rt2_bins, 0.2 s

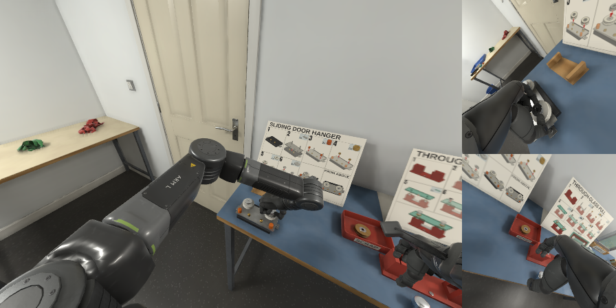R 437 -210 135, 0 1 -100, 98 -19 -1, 56, tips 15 11 124, 24 82 125, 6 82 125, -10 40 66, -21 39 59. L 497 126 41, 0 0 -100, -20 -98 0, 11, tips 17 -28 106, 17 -65 107, 6 -44 72, -10 -40 64, -21 -39 58. Base. Camera 79 45 577, 71 44 -54, 52 -85 -1

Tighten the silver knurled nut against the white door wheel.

0 128 128 128 128 128 128 106 128 128 128 128 128 128 128 128 128 128 128 128 128 128 128 128 128 128 128 128 54 255 128 127 128 128 128 128 128 128 126 128 128 127 128 128 126 128 128 128
